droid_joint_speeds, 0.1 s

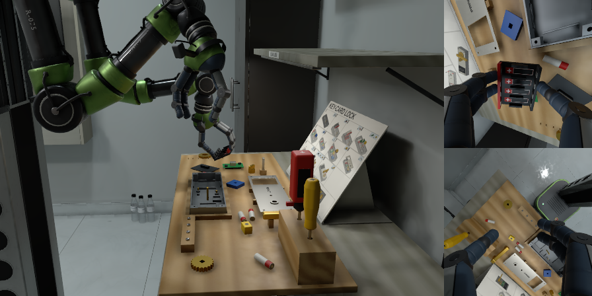R joints -2 3 132 -33 -105 -162, 431 -289 325, -14 -16 -98, -79 62 1, 60, tips 0 -39 146, 12 38 146, -12 38 146. L joints -8 0 99 -9 -110 -11, 504 182 113, 46 -4 -89, -83 32 -45, 56, tips 0 37 145, 12 -37 147, -12 -37 147. Torso joints 812. Base. Camera 438 -1057 465, 5 96 -27, 100 -6 0

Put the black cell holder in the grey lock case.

[0.00, 0.00, 0.00, 0.00, 0.00, 0.00, 0.53, 0.000, 0.000, 0.000, 0.000, 0.000, 0.000, 0.000, 0.000, 0.000, -0.56, -0.07, -0.01, -0.72, 0.11, -1.16, 0.67, 0.000, 0.000, 0.000, 0.000, 0.000, 0.000, 0.000, 0.000, 0.000, 0.000, 0.000, 0.000, 0.00]
